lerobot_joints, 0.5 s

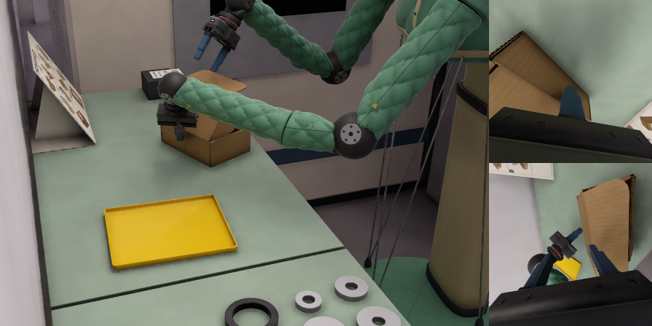R joints 16 17 -15 121 29 -89 87, 731 -141 271, 54 35 -77, -64 -41 -64, 70. L joints 36 9 -39 75 52 -87 111, 823 -60 73, -8 -44 -90, 97 -24 4, 0. Torso joints 885. Base. Camera 928 1638 875, -15 -87 -47, -99 17 1
{"right_j1.pos": 15.7, "right_j2.pos": 17.2, "right_j3.pos": -15.4, "right_j4.pos": 121.4, "right_j5.pos": 29.1, "right_j6.pos": -89.3, "right_j7.pos": 86.7, "right_grip.pos": 63, "left_j1.pos": 36.3, "left_j2.pos": 8.9, "left_j3.pos": -39.2, "left_j4.pos": 75.1, "left_j5.pos": 52.1, "left_j6.pos": -87.3, "left_j7.pos": 111.5, "left_grip.pos": 0, "t1.pos": 884.9, "forward.pos": 0.0, "left.pos": 0.0, "turn_left.pos": 0.0}

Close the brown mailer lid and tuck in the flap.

{"right_j1.pos": 12.5, "right_j2.pos": 18.4, "right_j3.pos": -14.7, "right_j4.pos": 121.7, "right_j5.pos": 29.4, "right_j6.pos": -86.7, "right_j7.pos": 85.0, "right_grip.pos": 63, "left_j1.pos": 36.1, "left_j2.pos": 8.7, "left_j3.pos": -39.3, "left_j4.pos": 75.5, "left_j5.pos": 51.9, "left_j6.pos": -87.4, "left_j7.pos": 111.9, "left_grip.pos": 0, "t1.pos": 884.9, "forward.pos": 0.0, "left.pos": 0.0, "turn_left.pos": 0.0}
